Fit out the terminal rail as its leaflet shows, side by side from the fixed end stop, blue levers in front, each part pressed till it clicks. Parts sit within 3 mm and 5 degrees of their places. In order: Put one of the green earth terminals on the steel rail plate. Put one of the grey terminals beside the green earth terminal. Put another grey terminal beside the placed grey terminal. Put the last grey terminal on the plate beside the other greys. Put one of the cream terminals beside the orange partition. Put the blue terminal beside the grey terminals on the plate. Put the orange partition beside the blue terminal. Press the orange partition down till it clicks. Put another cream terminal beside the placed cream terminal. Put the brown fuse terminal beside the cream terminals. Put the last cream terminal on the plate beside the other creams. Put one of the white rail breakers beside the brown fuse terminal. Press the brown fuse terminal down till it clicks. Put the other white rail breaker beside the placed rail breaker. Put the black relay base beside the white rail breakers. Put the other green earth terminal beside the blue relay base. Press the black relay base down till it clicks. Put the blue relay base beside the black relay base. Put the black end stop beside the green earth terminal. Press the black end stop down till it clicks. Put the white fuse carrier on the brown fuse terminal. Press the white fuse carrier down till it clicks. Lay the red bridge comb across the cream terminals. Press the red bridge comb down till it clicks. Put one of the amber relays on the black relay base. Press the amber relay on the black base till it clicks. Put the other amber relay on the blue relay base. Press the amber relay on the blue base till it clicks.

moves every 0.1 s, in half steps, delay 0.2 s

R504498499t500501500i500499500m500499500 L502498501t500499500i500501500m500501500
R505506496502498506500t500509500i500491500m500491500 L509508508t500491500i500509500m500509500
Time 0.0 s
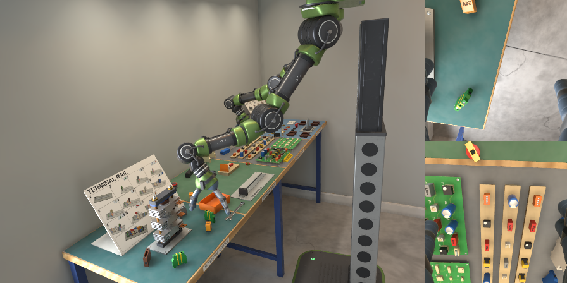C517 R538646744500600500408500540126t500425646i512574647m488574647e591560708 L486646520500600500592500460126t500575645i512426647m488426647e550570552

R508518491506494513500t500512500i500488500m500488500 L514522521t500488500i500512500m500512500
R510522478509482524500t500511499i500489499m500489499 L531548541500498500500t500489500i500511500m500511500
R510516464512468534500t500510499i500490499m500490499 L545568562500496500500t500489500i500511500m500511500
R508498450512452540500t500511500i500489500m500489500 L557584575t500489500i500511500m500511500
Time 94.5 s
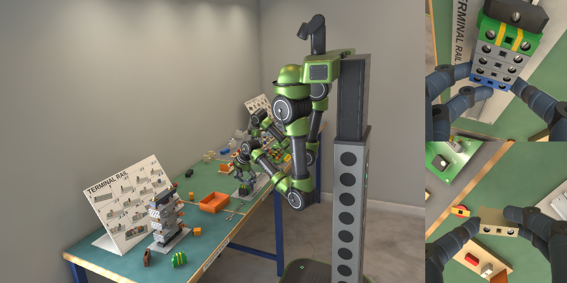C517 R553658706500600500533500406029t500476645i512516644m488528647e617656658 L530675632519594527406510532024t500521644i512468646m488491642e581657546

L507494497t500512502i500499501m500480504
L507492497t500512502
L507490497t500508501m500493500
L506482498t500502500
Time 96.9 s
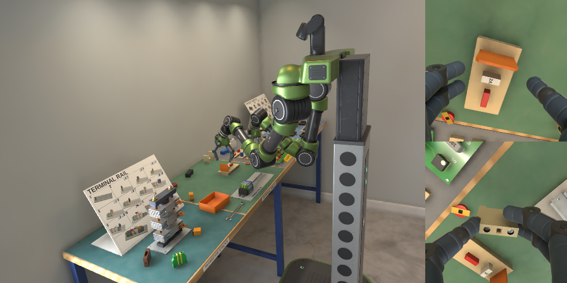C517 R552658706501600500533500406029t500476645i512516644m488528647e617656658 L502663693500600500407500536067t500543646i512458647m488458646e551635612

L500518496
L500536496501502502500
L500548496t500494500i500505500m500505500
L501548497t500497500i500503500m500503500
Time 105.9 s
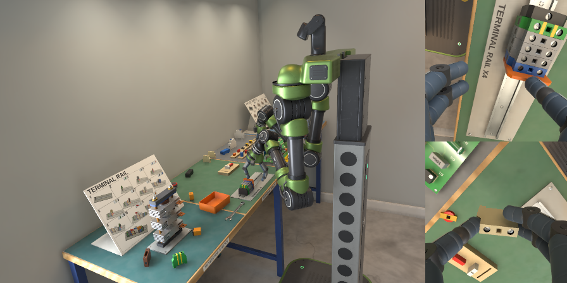C517 R560652698501600500536500407029t500476645i512516644m488528647e622657655 L542667628499600505407497536061t500540646i512462647m488462647e576657547

R432480392501448502500 L489422511499500494500t500504499
R436482386499448503500 L463442505503500477500t500503499
R441484382499448503500 L434480493509498455500
R447488379499448503500 L411506475520494439500
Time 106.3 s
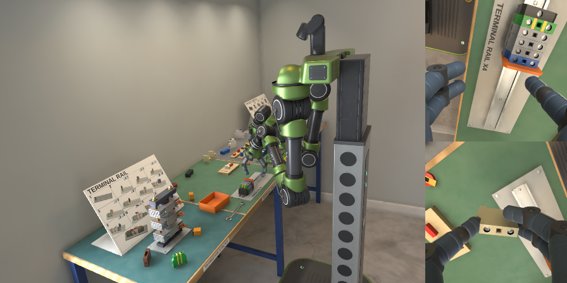C517 R549649681499600501561502421029t500476645i512516644m488528647e616656654 L540658629503600504407501536067t500542646i512458647m488458647e573657559

R452490372499448503500 L403504461533488434500
R461498367498448501500 L407488446542480436500
R467504366498450501500 L414472441547472443500
R474518378497454499500 L422458435550466448500
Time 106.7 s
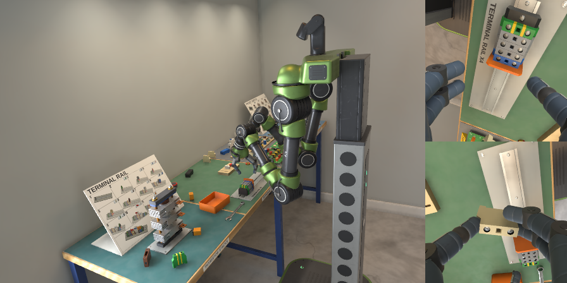C517 R540647661498600501582502442029t500476645i512516644m488528647e612656650 L527658626535592517410528534068t500543646i512458647m488458647e567657562

R481532395497462499500 L430448432550462455500
R488542425497474497500 L437442429549460457500
R493544453498484496500 L443436427548458460500
R498532479 L448434424546456461500
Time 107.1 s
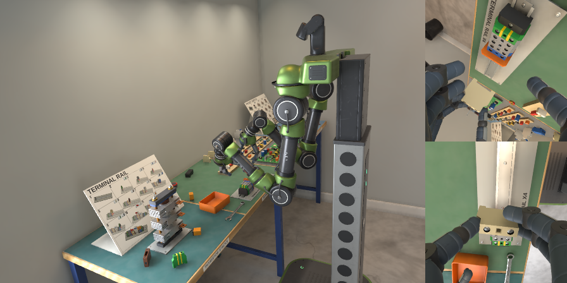C517 R535650643499600501593501463029t500476645i512516644m488528647e612655648 L515652617553572545415544529068t500543646i512458647m488458647e564657560

L453430424544454460500
L456430423541454459500
R502500499498500501500 L460430421539454459500
L462432421538452458500
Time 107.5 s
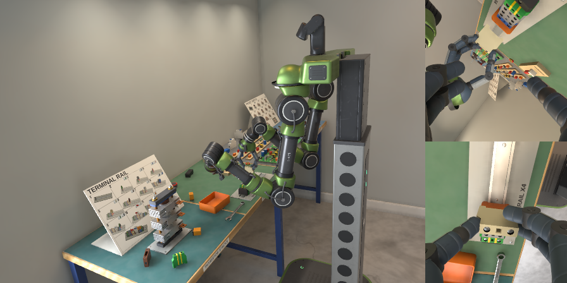C517 R534656637501600500595499469029t500476645i512516644m488528647e614656647 L506640605550543575420556521068t500543646i512458647m488458647e562656556

L465434422538452456500
R503498501 L466436421536452452500
L466438421535454450500
L466444421535454448500
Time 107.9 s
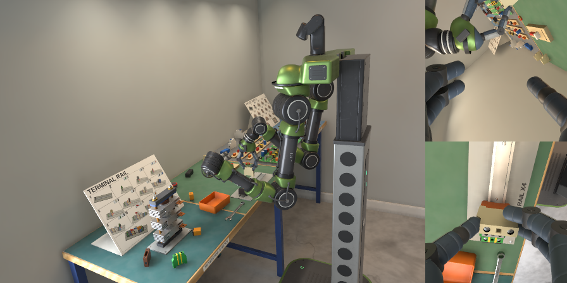C517 R534656637501600499595499469029t500476645i512516644m488528647e614656647 L498628592533513593431571515068t500543646i512458647m488458647e562656553

L465448422535454448500
L465456422536454446500
L463460422535456444500
L463470424535456439500
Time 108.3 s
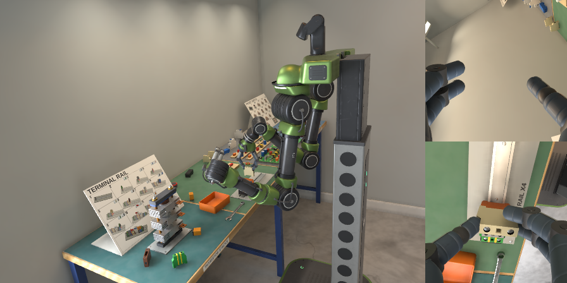C517 R534656637501600499595499469029t500476645i512516644m488528647e614656647 L491617577503485599453587515068t500543646i512458647m488458647e564657551

L462478425534456438500
L462488425534456436500
L460494426535458435500
L462504427535458435500
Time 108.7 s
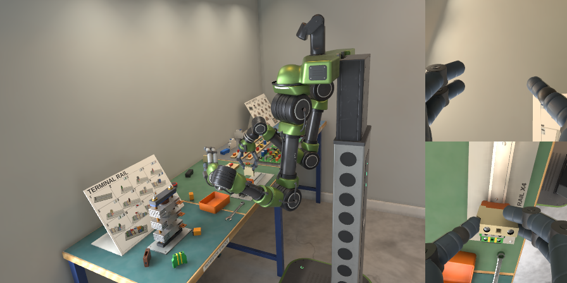C517 R534656637500600499595499469029t500476645i512516644m488528647e614656647 L483612564469470590480595525068t500543646i512458647m488458647e566657550

L463514429535458433500
L467524432535458433500
L468530435535460433500
L471538436535460433500
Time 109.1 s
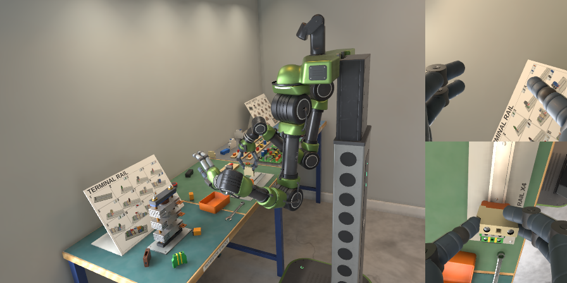C517 R534656637501600499595499469029t500476645i512516644m488528647e614656647 L476613551438471573508590542068t500543646i512458647m488458647e567657550

L474546439533460434500
L479554441532460432500
L485558443532460432500
L491562447532460432500
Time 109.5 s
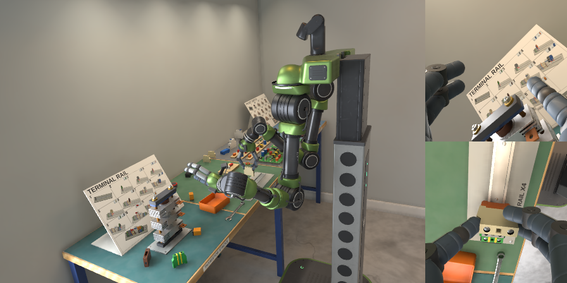C517 R534656637500600499595499469029t500476645i512516644m488528647e614656647 L471619541417485554526575561068t500543646i512458647m488458647e568657550

L494566450532458432500
L500570454532458432500
L506570458532456432500
L512572462531456435500
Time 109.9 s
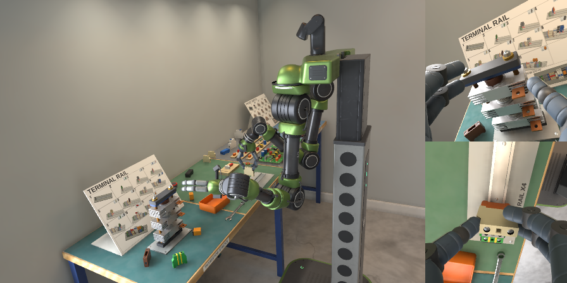C517 R534656637501600499595499469029t500476645i512516644m488528647e614656647 L468630532406512533534550580068t500543646i512458647m488458647e569657551

L517572464530456433500
L522572469530454433500
L525570472528454434500
L527566478528452434500
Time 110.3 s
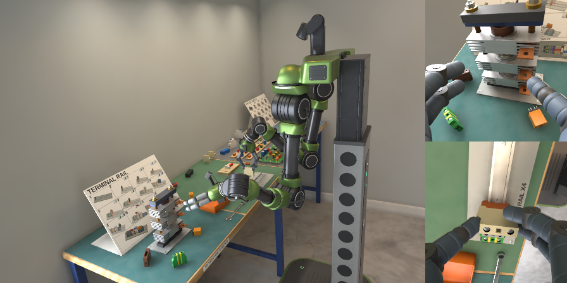C517 R534656637501600499595499469029t500476645i512516644m488528647e614656647 L469645523413548513524518595068t500543646i512458647m488458647e569657551

L529562481528450434500
L528558484528448432500
L524554485525446431500
L509544490522448434500
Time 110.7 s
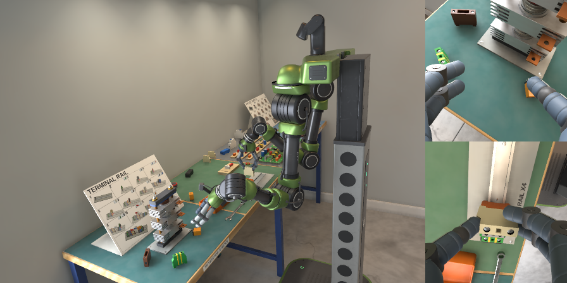C517 R534656637500600499595499469029t500476645i512516644m488528647e614656647 L474657519436576502499496600068t500543646i512458647m488458647e567657549

L490530491518454440500
L473514494512468456500
L465500493507480471500
L472494495
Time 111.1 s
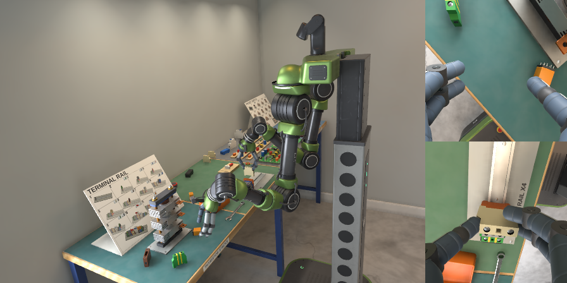C517 R534656637500600499595499469029t500476645i512516644m488528647e614656647 L476664517464593499471490595068t500543646i512458647m488458647e561656546

hold
hold
hold
hold
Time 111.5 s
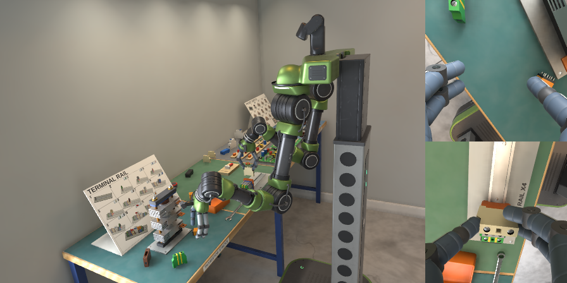C517 R534656637501600499595499469029t500476645i512516644m488528647e614656647 L471665516477597500461491592068t500543646i512458647m488458647e553654542

hold
R503500501
R503498503 L503498503
hold
R503498503
hold
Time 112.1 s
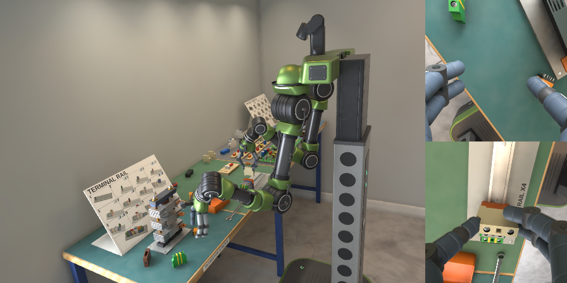C517 R534656637501600499595499469029t500476645i512516644m488528647e614656647 L471665516477597499461491592068t500543646i512458647m488458647e553654542

hold
R501518497
R498540496
R500562496498498501500
R501572497
